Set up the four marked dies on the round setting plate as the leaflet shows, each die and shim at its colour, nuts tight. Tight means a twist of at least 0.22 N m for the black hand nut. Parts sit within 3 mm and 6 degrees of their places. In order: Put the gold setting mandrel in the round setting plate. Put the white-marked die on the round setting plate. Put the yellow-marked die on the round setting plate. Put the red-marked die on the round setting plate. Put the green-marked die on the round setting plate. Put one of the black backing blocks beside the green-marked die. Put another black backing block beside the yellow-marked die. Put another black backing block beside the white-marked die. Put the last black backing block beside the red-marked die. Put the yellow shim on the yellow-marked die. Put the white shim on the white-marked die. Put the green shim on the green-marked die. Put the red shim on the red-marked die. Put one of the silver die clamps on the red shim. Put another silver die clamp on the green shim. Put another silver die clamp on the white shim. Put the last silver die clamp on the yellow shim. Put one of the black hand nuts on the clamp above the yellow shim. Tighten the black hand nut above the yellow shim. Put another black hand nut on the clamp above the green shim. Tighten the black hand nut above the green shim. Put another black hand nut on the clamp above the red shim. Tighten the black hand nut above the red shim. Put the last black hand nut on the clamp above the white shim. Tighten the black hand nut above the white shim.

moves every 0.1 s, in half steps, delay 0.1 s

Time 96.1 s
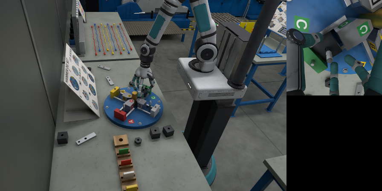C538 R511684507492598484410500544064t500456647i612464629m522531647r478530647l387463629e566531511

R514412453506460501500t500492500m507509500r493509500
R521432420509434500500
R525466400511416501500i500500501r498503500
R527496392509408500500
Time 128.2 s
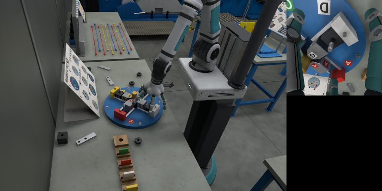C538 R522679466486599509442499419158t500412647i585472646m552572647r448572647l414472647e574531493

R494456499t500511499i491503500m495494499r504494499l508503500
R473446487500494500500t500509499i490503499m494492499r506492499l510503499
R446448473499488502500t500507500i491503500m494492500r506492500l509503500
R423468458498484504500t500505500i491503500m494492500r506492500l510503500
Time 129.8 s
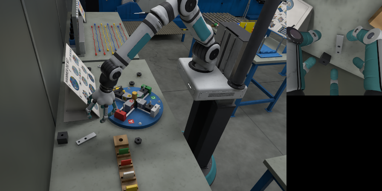C538 R455672428474596498487495401085t500448647i547484646m529540647r471540647l453485647e542553474

R408506452498482508500t500502500i499500500m500499500r501500500l500499500
R410512456499484506500t500503500i497501500m498497500r502497500l503501500
R415518460499486506500t500500501i503499500m501502500r499502500l497499500
R426524469499488506500i502499500m501502500
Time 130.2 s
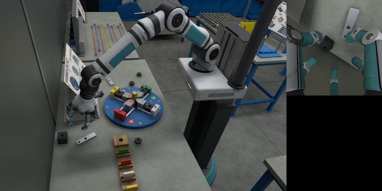C538 R435675417470595495500494400079t500451647i544485646m528538646r473538646l456486647e531569469

R440526477499492506500t500499500
R451526485r499501500
R460524490
R468522492499500502500
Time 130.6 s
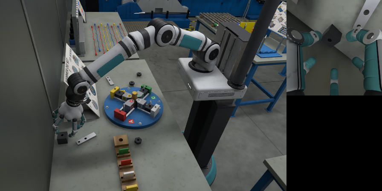C538 R423681412469595494503494400082t500450647i546485646m529539646r471539646l454485646e524583466

R473520495
R477518497
R481516497
R489508499
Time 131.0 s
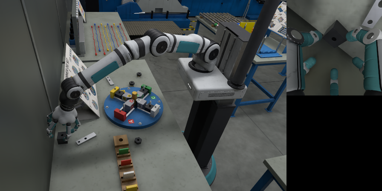C538 R417686411468595493504494400082t500450647i546485646m529539646r471539646l453485646e521594465

hold
hold
hold
hold
hold
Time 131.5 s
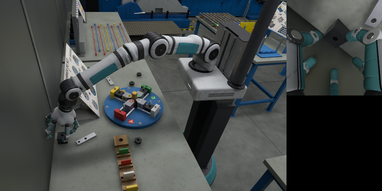C538 R417686411468595493504494400082t500450647i546485646m529539646r471539646l454485646e520595465

hold
R503496504
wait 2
R504498502
hold
R504506502
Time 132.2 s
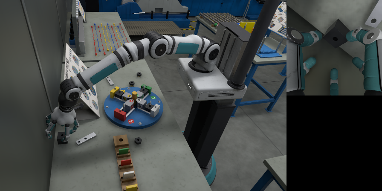C538 R417686411468595493504494400082t500450647i546485646m529539646r471539646l454485646e521594465

R504520502500498500500
R502534501
R502538501
R504534502
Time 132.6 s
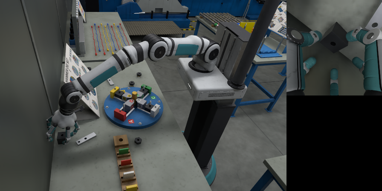C538 R417693411469595493504494400082t500450647i546485646m529539646r471539646l454485646e520599464

R502524501
R504516502
hold
R503500504
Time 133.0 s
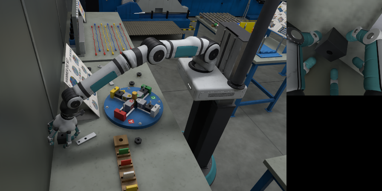C538 R417697410468595493505494400082t500450647i546485646m529539646r471539646l454485646e519601464

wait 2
Rt500504500i497501500m498498500r502497500l503501500
Rt500505500i496502500m497496500r503496500l504502500
Rt500505500l504502500
Rt500505500i496502500m498496500r503496500l504502500
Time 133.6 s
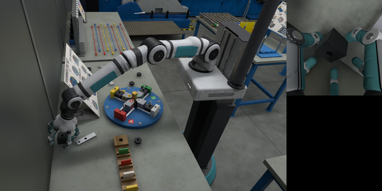C538 R417697410468595493505494400076t500454647i544486646m527537646r473537646l456486646e519601464

Rt500505500i496501500m498496500r503496500l505501500
Rt500505500i496501500m497497500r503496500
Rt500500499i496501500m497497500r503496500l504501500
Rt500499499i496501500m497497500r503496500l504501500
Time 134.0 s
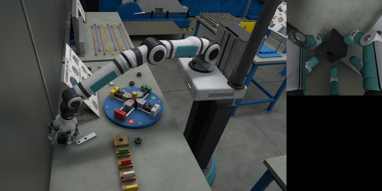C538 R417697411468595493504494400066t500458647i539487646m524533646r476532646l461487646e519601464

Ri496501500m498497500r503496500l504502500
Ri496501500m498497500r503496500l504502500
Ri496501500m498497500r503496500l504501500
Rt500499500i496501500m498497500r503496500l504501500
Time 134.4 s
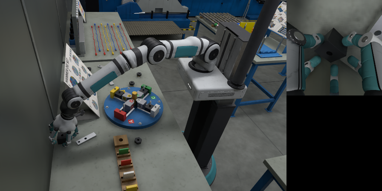C538 R417697410468595493505494400061t500456646i535489646m521530646r480528646l466489646e519601464

Ri496501500m498497500r503496500l504501500
Ri501500500m498497500r503496500l504501500
Rm498497500r503496500l504501500
Rm498497500r503496500l504501500
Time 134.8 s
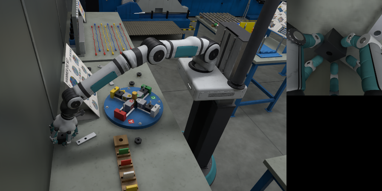C538 R417697410468595493505494400054t500455646i534489647m519526646r483523646l470490646e519601464

Rm498497500r503496500l504502500
Rm498497500r503496500l500501500
Rm498497500r503496500l499500500
Rm498497500r503496500
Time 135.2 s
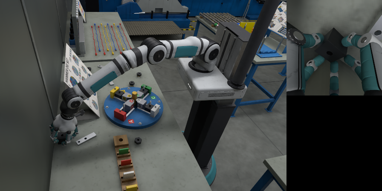C538 R417697410468595493505494400048t500455646i535489646m517523646r487519647l472492647e519601464

Rm498497500r503496500l500499500
Rm498497500r500500499
Rm498496500r499500499
Rm498496500
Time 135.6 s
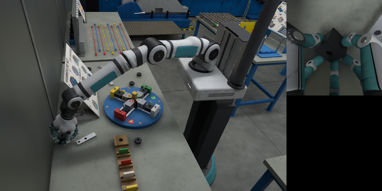C538 R417697410468595493505494400044t500455646i535489646m514520646r488517647l471491647e519601464

Rm497496500
Rm497497500
Rm497496500
Rm497496500
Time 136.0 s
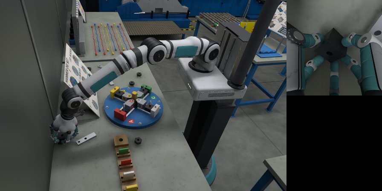C538 R417697410468595493505494400041t500455646i535489646m511515647r488518646l471491647e519601464

Rm497496500
Rm498498500
Rt500510498i486505495m492488492r508488493l515505494
Rt500522493i472509487m484477480r516477483l529509484
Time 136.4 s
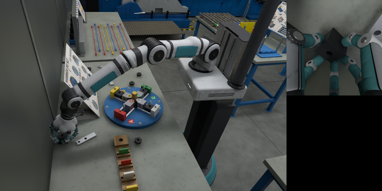C538 R417697410468595493505494400036t500456646i533489646m508512647r489516646l473491647e519601464

Rt500529488i464512478m479471469r521471473l537512474
Ri466510480m482472472r515475479l536510475
R502496501t500529488m483473474r512477482l536508476
Rr511477482l535507476
